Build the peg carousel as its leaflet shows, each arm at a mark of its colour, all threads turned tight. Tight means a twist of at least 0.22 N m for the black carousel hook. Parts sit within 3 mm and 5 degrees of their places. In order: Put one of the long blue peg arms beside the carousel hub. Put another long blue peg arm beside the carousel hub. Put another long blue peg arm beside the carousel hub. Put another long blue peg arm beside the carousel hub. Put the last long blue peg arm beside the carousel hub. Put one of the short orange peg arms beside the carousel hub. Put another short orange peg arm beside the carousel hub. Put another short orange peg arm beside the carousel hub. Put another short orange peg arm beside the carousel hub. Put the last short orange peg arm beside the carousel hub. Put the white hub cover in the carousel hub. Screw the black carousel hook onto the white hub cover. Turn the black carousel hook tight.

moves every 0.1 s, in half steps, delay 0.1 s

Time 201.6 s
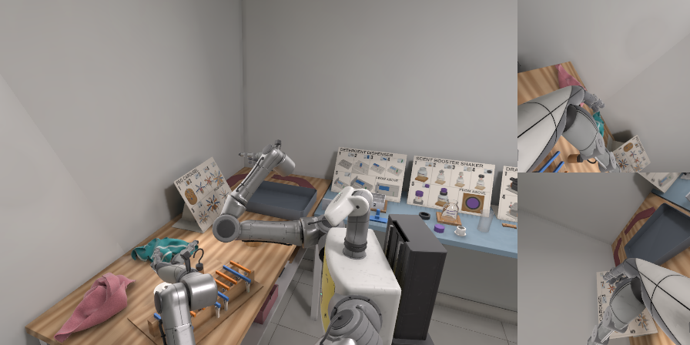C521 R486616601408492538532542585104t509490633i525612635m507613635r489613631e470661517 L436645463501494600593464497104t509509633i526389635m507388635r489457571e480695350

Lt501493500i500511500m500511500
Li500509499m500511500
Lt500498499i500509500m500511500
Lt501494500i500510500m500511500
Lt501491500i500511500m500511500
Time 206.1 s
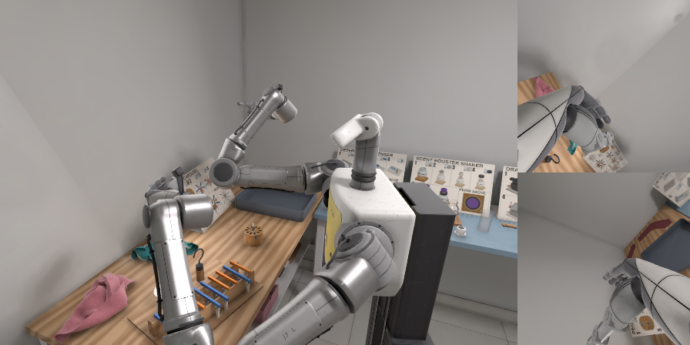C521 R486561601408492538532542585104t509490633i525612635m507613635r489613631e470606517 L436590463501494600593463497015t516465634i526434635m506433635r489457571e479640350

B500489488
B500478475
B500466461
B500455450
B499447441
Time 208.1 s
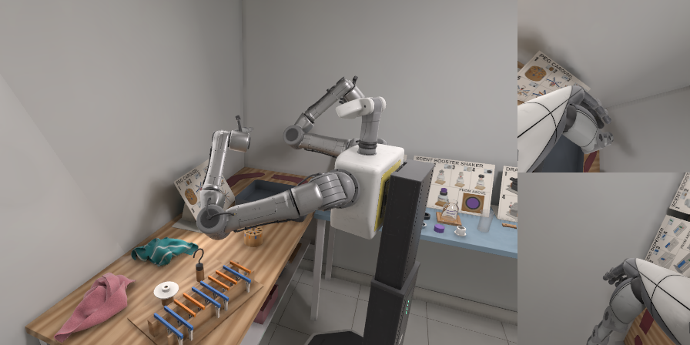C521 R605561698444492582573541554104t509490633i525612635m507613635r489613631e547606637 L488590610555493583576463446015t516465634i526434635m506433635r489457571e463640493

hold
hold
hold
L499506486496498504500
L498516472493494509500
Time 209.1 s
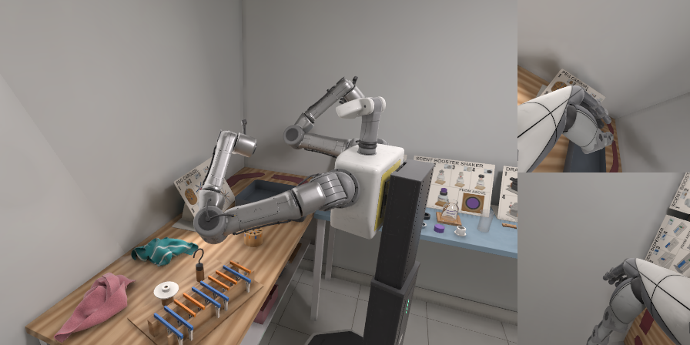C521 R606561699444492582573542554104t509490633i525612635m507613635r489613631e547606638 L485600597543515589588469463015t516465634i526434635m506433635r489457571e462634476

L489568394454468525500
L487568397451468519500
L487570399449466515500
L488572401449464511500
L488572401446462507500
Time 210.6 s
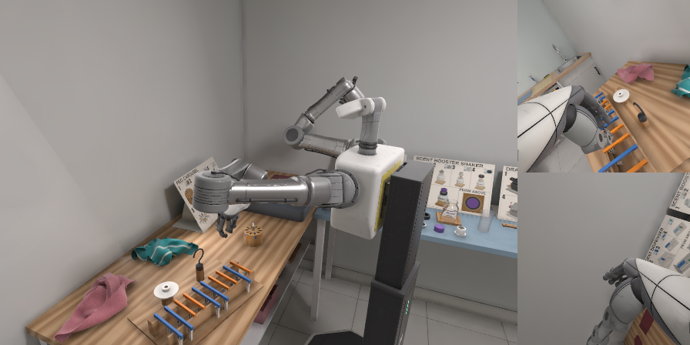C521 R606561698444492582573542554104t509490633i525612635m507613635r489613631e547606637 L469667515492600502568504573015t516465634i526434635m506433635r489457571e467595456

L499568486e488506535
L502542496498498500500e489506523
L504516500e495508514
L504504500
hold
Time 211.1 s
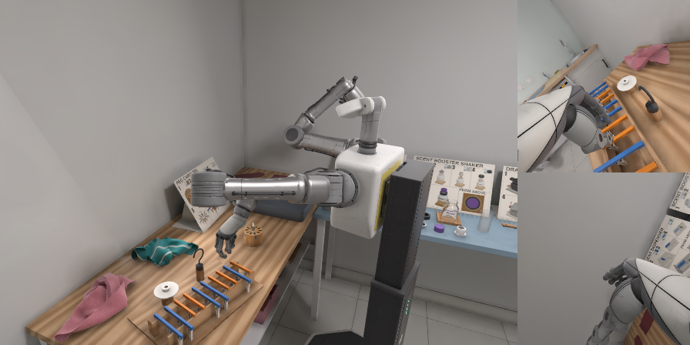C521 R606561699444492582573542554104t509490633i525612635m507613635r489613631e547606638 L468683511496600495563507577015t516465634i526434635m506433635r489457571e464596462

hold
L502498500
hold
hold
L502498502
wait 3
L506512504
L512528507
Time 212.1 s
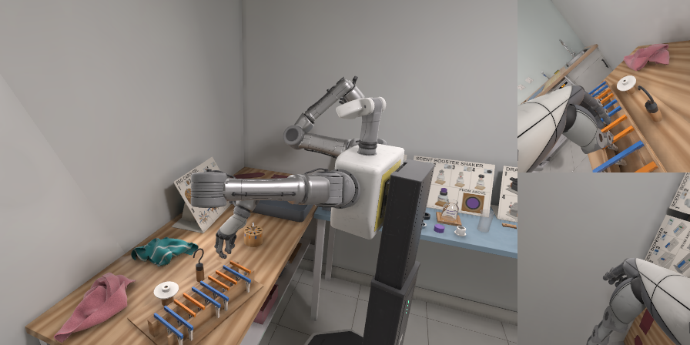C521 R606561699444492582573542554104t509490633i525612635m507613635r489613631e547606638 L468683511496600495563507577015t516465634i526434635m506433635r489457571e464597462

L517546511
L521560513
L519566511
L512562507
L506548502
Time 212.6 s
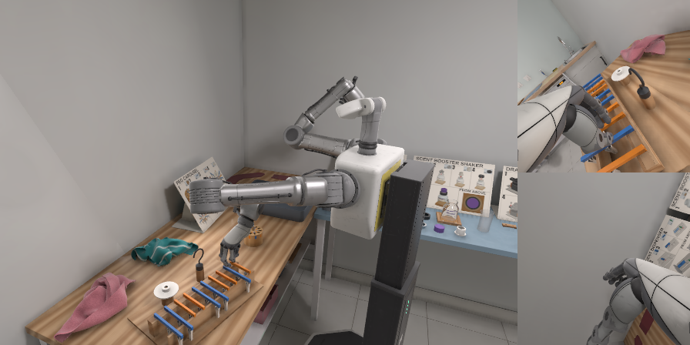C521 R606561699444492582573542554104t509490633i525612635m507613635r489613631e547606638 L472697514496600495563507577015t516465634i526434635m506433635r489457571e461607470

L504534500500500500500i500502500m500501500
L502516498t500499500i500501500
Lt500495499i500503499m500503499r500499499
Lt500498500i500502500m500502500r500500501
Lt500497500i500504500m500504500r500500501
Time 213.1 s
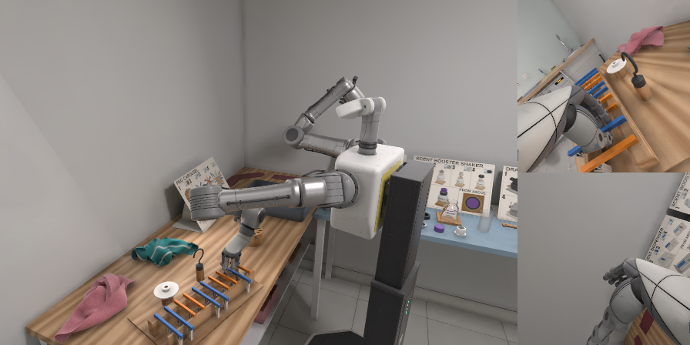C521 R606561698444492582573542554104t509490633i525612635m507613635r489613631e547606638 L472705514496600494563507577013t516464634i526435635m506435635r489457571e460613473

Lt500498501m500504501
Li500505500m500504500
Lt500497500i500505500m500505500
Lt500498499i500501499m500501499
Lt501493498i499502499m500503499r500500498
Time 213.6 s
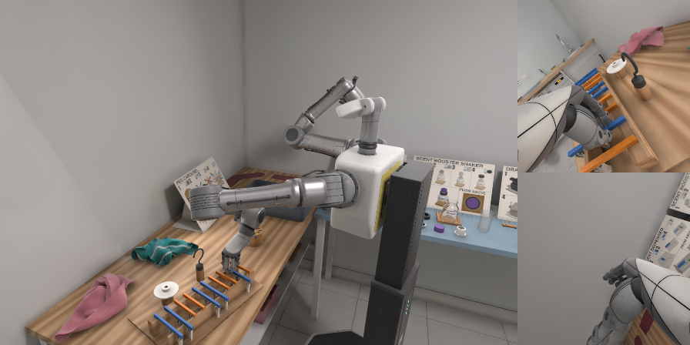C521 R606561699444492582573542554104t509490633i525612635m507613635r489613631e547606638 L472705514496600495563507577006t517462635i526440636m506439636r489457572e460612473

Lt501488496i498504498m500504497r500500497
Lt501487496i498505498m500505497r500500497
L502496498t501487496i499507498m500506497r500500497
L502484498t501488496r500500497
L502470500t501488496r500500497
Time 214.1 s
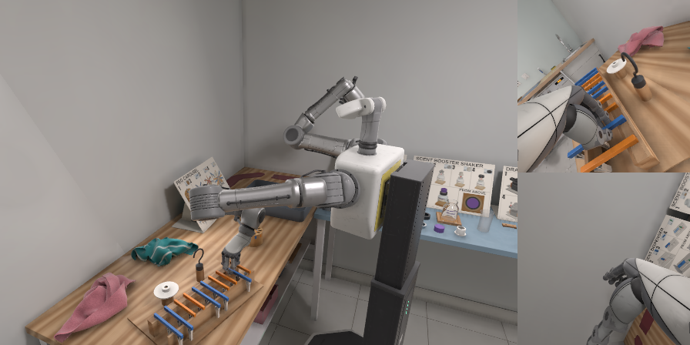C521 R606561699444492582573542554104t509490633i525612635m507613635r489613631e547606638 L472705514496600495563507577004t517460634i525440635m507440635r489457569e460612473

L502456500t501488496r500500497
L504444502t501488496r500499497e502458498
L509424513500496500500t501488496r500499497e501434522
L518412531498492500500t501488496r500499497e499418548
L534422564498486500500t501488496e496420596
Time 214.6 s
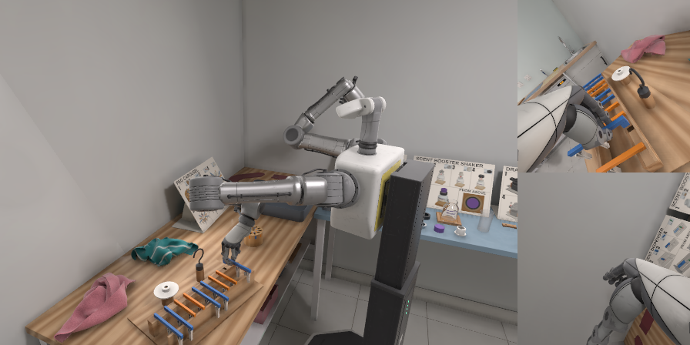C521 R606561698444492582573541554104t509490633i525612635m507613635r489613631e547606638 L473692515496600495562507578004t517460634i526440636m507440635r489456563e461602472

L548444593500480500500t501488496r500499498e499436638
L553470611500476500500t501488496e504458654
L558490617498474498500t501488496r500498499e510492650
L560498616500474498500t501488496e521496643
L560500616500474498500t501488496e531500636
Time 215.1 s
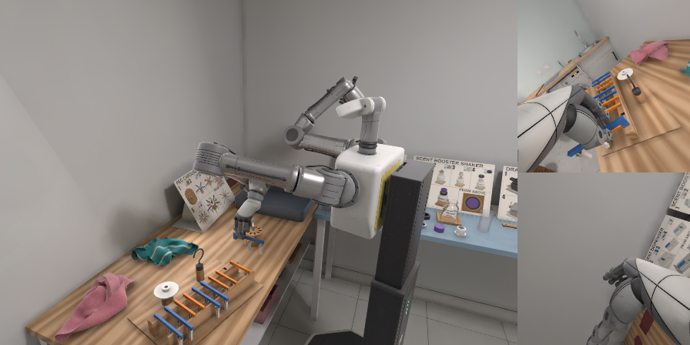C521 R606561699444492582573542554104t509490633i525612635m507613635r489613631e547606637 L484680539496600493547508588004t517460634i526440636m507440635r489454561e461588505

L560500614502474500500e534516620
L562500614502474500500e535528606
L560500614502474498500e541530600
L558504615502474498500
L555522609502476500500
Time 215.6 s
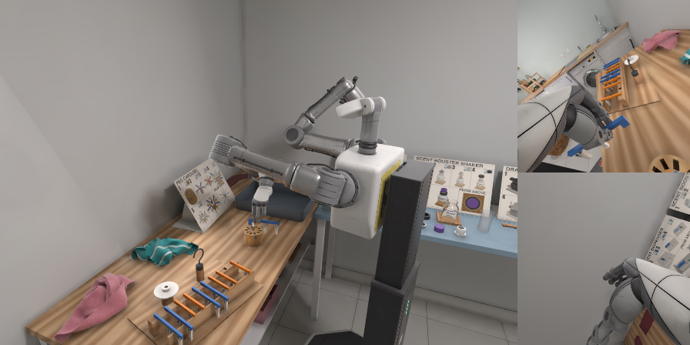C521 R606561699444492582573542554104t509490633i525612635m507613635r489613631e547606638 L500679570498600492524509597004t517460634i526440636m507440635r489453560e471592538

L552542595504478500500
L536564564504486500500
L518576531504494500500
L507564508
L502542498
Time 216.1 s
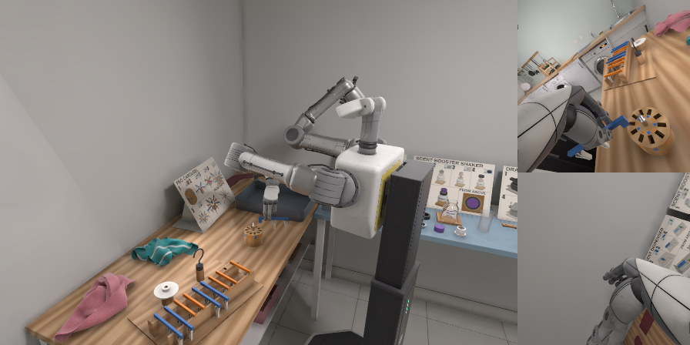C521 R606562699444492582573542554104t509490633i525612635m507613635r489613631e547606638 L511692591499600491509509599004t517460634i526440636m507440635r489453560e482606556

L502520498
L502506498
hold
hold
hold
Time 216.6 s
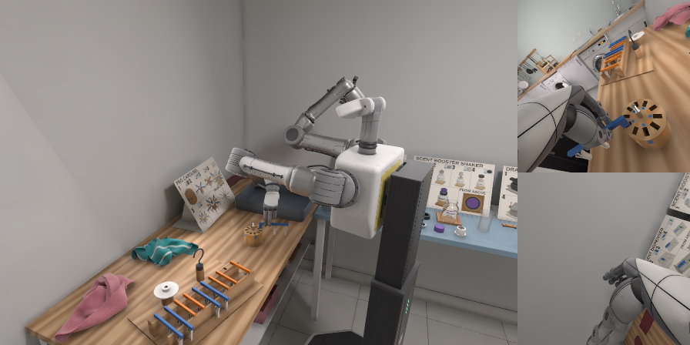C521 R606561699444492582573542554104t509490633i525612635m507613635r489613631e547606638 L511698591499600493509507599004t517460634i526440636m507440635r489453560e483610557

hold
L500500496500498500500
L500500494
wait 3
L498502494500500498500
L495506492
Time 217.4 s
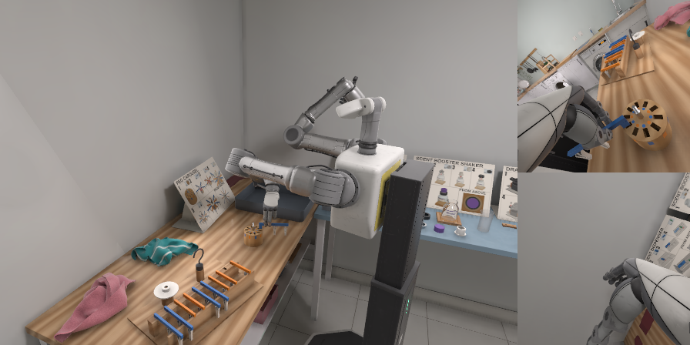C521 R606561699444492582573542554104t509490633i525612635m507613635r489613631e547606638 L511698591499600493508507599004t517460634i526440636m507440635r489453560e482610556

L498510494500500498500
L500512496
L502514496
L502514498
L502510498
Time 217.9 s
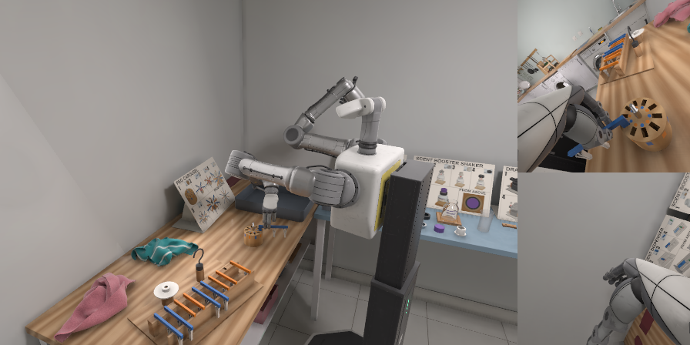C521 R606561699444492582573542554104t509490633i525612635m507613635r489613631e547606638 L510701590501600492508508599004t517460634i526440636m507440635r489453560e482612556

hold
hold
hold
L500502498
L500508498498500498500
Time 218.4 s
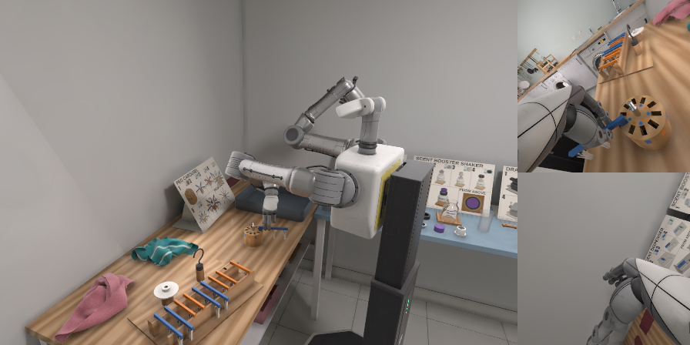C521 R606561699444492582573542554104t509490633i525612635m507613635r489613631e547606638 L510703590501600492508508599004t517460634i526440636m507440635r489453560e482613556

L500510498496500498500t502488496i498507497m499505498
L500510498496500498500t501491497i499505498m499504499
L500506498t500497499i500502499m500501499
Lt500501500i500499500m501500500
Lm501499499
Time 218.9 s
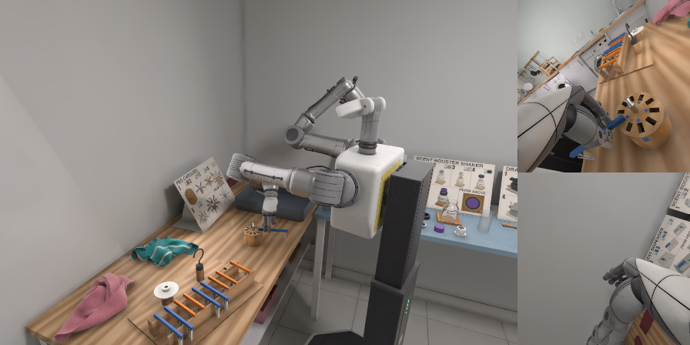C521 R606561699444492582573542554104t509490633i525612635m507613635r489613631e547606638 L510705591502599489508510599005t517460634i526440635m507439636r489453560e483616557

Lt500501500i500499500
Lt500501500i500499500m500499500
Lt500503500i500497500m500497500
Lt499503500i500496500m500496500
Li500496500r500501502
Lr500501505
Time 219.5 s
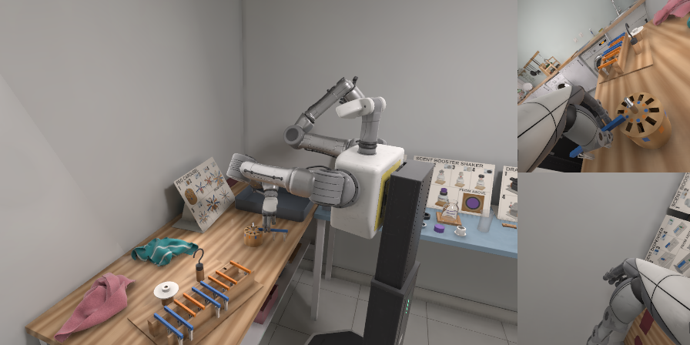C521 R606561699444492582573542554104t509490633i525612635m507613635r489613631e547606638 L510705591502599490508510599013t516464634i526435635m508435635r489453560e483616557

Lm499499500r500501506
L500498498r500501506
Lr500501505
Lr500502504
L502496498r500501503
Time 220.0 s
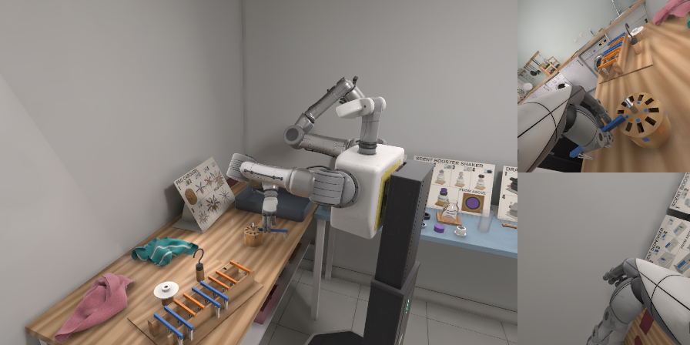C521 R606561699444492582573542554104t509490633i525612635m507613635r489613631e547606638 L510705591502599490508510599015t516465634i526434636m507434635r489456569e483616557

L502482498
L500464496
L493442488
L486428473500504500500
L468442438500510500500
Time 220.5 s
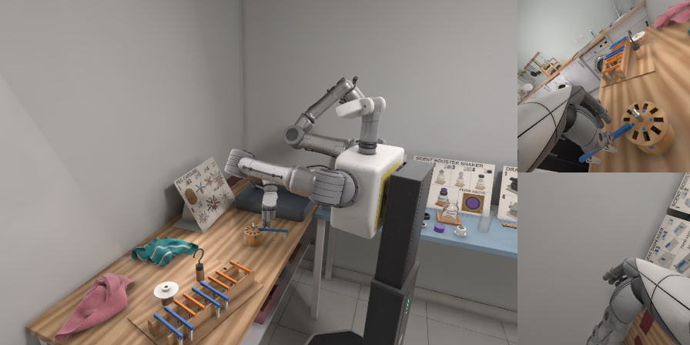C521 R606562699444492582573542554104t509490633i525612635m507613635r489613631e547606638 L510698590502599490508510599015t516465634i526434636m507434635r489456571e482611555

L447468401500516500500
L436486384500520500500e446460411
L434496380500520500500e452464407
L434498380500520502500e458470403
L436500380498520502500e463472398
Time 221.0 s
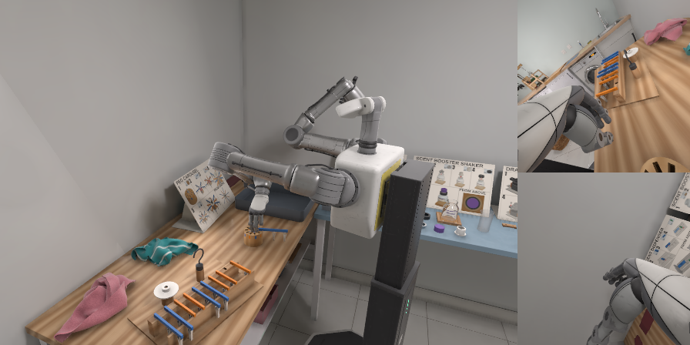C521 R606561699444492582573542554104t509490633i525612635m507613635r489613631e547605638 L494690563500600492524508597015t516465634i526434636m507434635r489456571e469598535

L436500378498520500500e471472394
L434500378498520500500
L434498380500520502500
L436498380500520502500
L436498380498520502500
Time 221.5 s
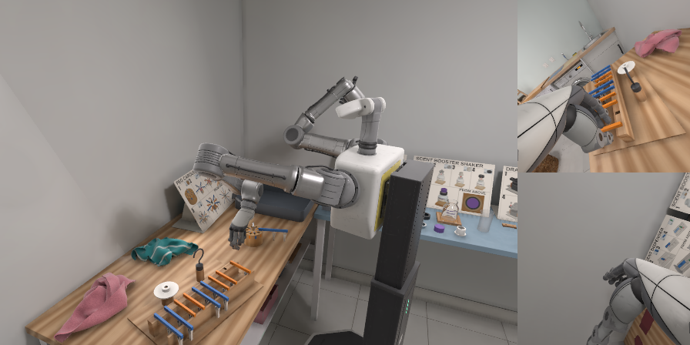C521 R606561699444492582573542554104t509490633i525612635m507613635r489613631e547606638 L476690531498600493542507590015t516465634i526434636m507434635r489456571e461590503

L434500380498522502500e512472373
L434500380500522502500e524472372
L438502384500520502500e533482366
L447512399500516502500e534508380
L457524419498514502500e526520412
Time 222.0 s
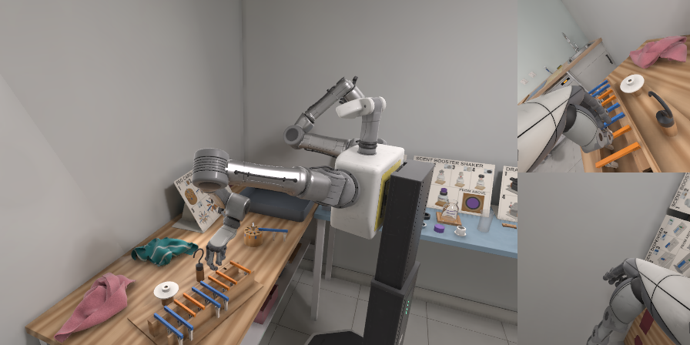C521 R606561698444492582573542554104t509490633i525612635m507613635r489613631e547606638 L459691500497600495559506581015t516465634i526434636m507434635r489456571e466583467

L473532450498508502500e510518463
L489532479
L498520496
hold
hold
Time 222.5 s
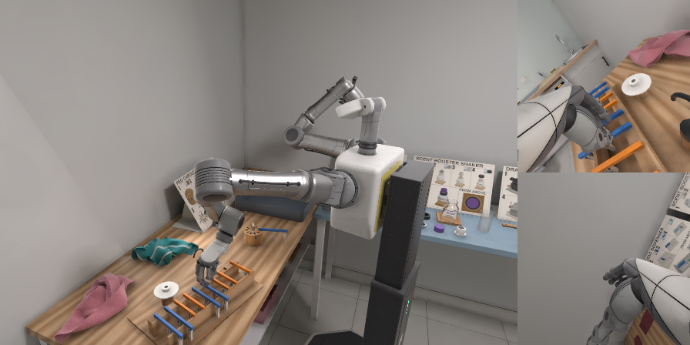C521 R605561699444492582573542554104t509490633i525612635m507613635r489613631e547606638 L453698491496600495563507578015t516465634i526434636m507434635r489456571e469587455

hold
hold
hold
L502496504
L504496504
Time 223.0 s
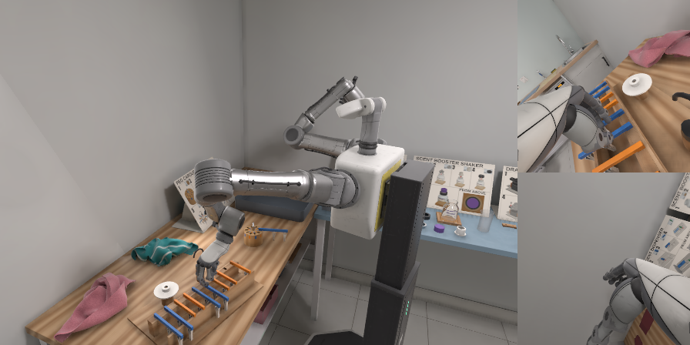C521 R606561698444492582573541554104t509490633i525612635m507613635r489613631e547606637 L453698491496600495563507578015t516465634i526434636m507434635r489456571e469587455

hold
hold
hold
L502514500500502500500
L502530500
L502534500
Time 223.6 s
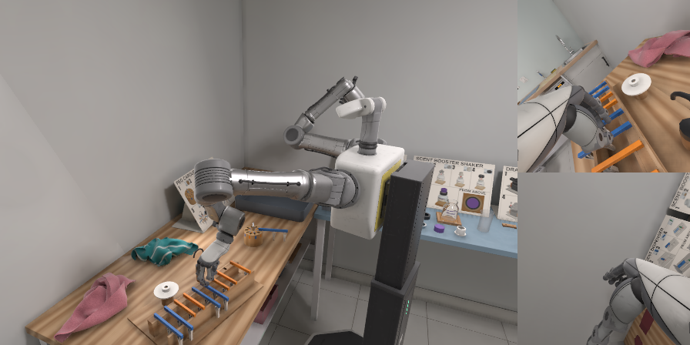C521 R606561698444492582573542554104t509490633i525612635m507613635r489613631e547606638 L454699491496600495563507577015t516465634i526434636m507434635r489456571e468588456

L502528502t500499500i500502500m500501500
L502516500t500497499
L502504498t501492498i499504499m500503499r500500498
Lt500498500i500503500m500502500r500500501
Lt500498501i500505500m500504500r500500501
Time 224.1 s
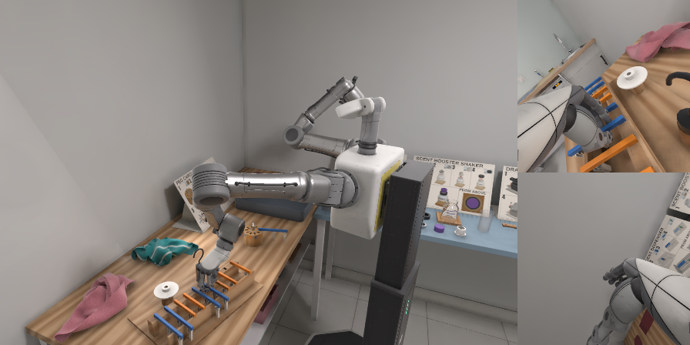C521 R606561698444492582573541554104t509490633i525612635m507613635r489613631e547606638 L453705491496600495563507577010t517462633i526436635m507435635r489456571e466592459

hold
Lt500497501i500505500m500504501
Lt500501500i499500500m500504500
L502498500t500497499i499502499m500500499
Lt501492497i499504498m500502498r500500498
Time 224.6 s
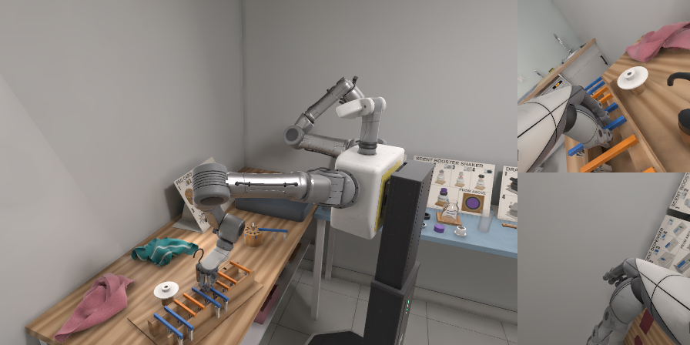C521 R606561698444492582573541554104t509490633i525612635m507613635r489613631e547606638 L453705491496600495563507577006t517461635i526439636m507439636r489456572e466591459

Lt502486496i499507498m500503498r500500497
Lt501486496i499507498m500505498r500500497
L502494500t501487496r500500497
L502482500t501488496i498508497m499506497r500500497
L504468500t501488496r500500497
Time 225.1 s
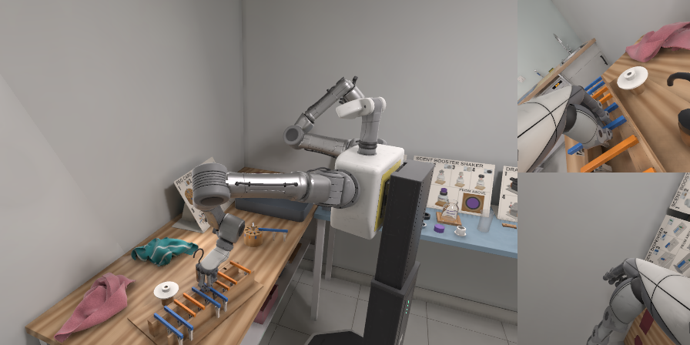C521 R606561698444492582573541554104t509490633i525612635m507613635r489613631e547606638 L453705491496600495563507577004t517459634i526440636m507439635r489456568e466591459

L504452502t501488495r500500497
L504436504t501487496r500499497
L513416519500504502500t501487496m500505498r500499497e519458485
L525406542500510500500t501487496i499507497r500499497
L541426576500516500500t501487496r500499497
